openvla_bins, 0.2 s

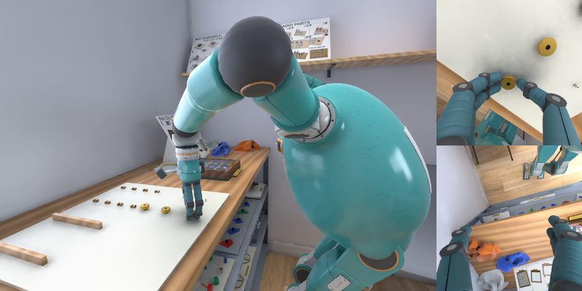R 324 -165 1173, 3 98 17, -52 16 -84, 126, tips 0 -75 146, 12 74 147, -12 74 147. L -74 175 586, 3 98 18, -36 -16 92, 25, tips 0 21 145, 12 -20 147, -12 -22 146. Base. Camera 299, -3 -98 -17

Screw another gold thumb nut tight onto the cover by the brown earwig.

128 128 128 128 128 128 255 128 128 128 128 128 128 128 128 128 128 128 128 128 130 128 34 128 124 128 128 131 128 128 131 128 128 128 128
